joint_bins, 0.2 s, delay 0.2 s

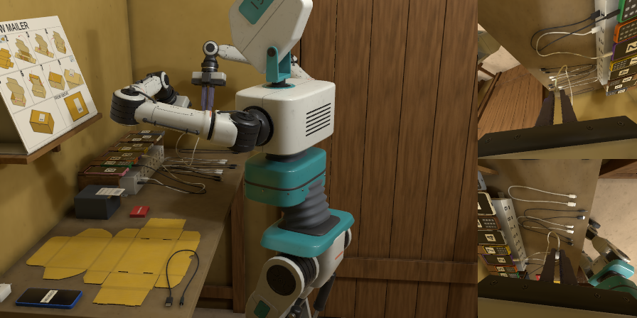R joints 110 41 -97 69 122 -97 -78, 521 -227 231, -11 33 -94, -95 -32 0, 11. L joints 107 37 -94 104 115 -53 -17, 460 -21 227, 11 -64 -76, 99 16 0, 15. Torso joints 358. Base. Camera -717 1406 703, 53 -79 -31, -83 -55 -2

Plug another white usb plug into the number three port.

131 125 128 123 125 135 159 0 141 114 109 141 69 128 234 0 128 128 128 128
